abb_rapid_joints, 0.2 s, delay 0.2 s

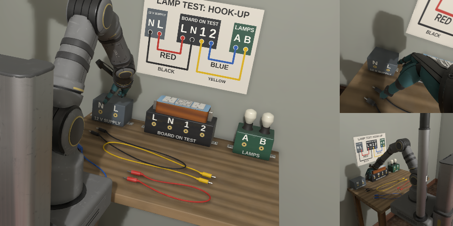R joints 1 25 2 106 64 13 -34, 588 78 133, 13 45 -88, 97 -26 0, 61, tips 13 -11 103, 13 89 104, 5 37 62. Torso joints 521. Base. Camera -638 -376 596, 92 19 -35, 25 -96 13
MoveAbsJ [1.5,24.6,1.6,105.5,64.0,13.1,-34.2], vmax, fine, tool0;
g_MoveTo 60.7;
Set_thumb [12.7,-10.5,103.2];
Set_index [13.1,88.9,103.9];
Set_middle [5.3,36.7,62.3];
Set_torso [520.6];
Set_base [0.0,0.0,0.0];

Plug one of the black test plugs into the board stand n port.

MoveAbsJ [9.3,25.8,11.4,108.6,73.8,8.0,-46.4], vmax, fine, tool0;
g_MoveTo 52.0;
Set_thumb [12.7,-2.5,104.2];
Set_index [13.1,80.9,104.9];
Set_middle [5.3,36.7,62.2];
Set_base [0.1,0.0,0.0];
